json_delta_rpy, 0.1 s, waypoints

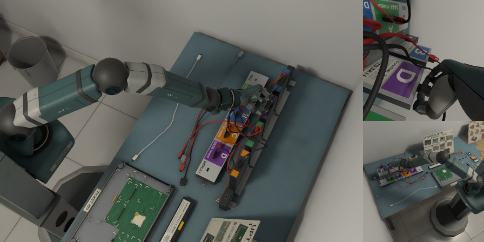R 556 -618 159, 2 -88 -48, 100 -2 9, 9, tips 17 30 107, 18 62 108, 6 45 62. Base. Camera -136 -764 1431, 36 28 -89, 49 -87 -7

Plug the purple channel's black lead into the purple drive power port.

{"arm": {"position": {"x": 0.1, "y": -0.1, "z": -3.7}, "rotation": {"roll": 0.1, "pitch": 0.6, "yaw": 0.2}, "grip": 0.00, "thumb": {"thumb_x": 2.3, "thumb_y": 10.8, "thumb_z": -4.9}, "index": {"index_x": 2.1, "index_y": -10.9, "index_z": -5.0}, "middle": {"middle_x": 0.0, "middle_y": -0.1, "middle_z": 0.0}}, "base": {"forward": 0.7, "left": 0.0, "turn_left": 0.0}}
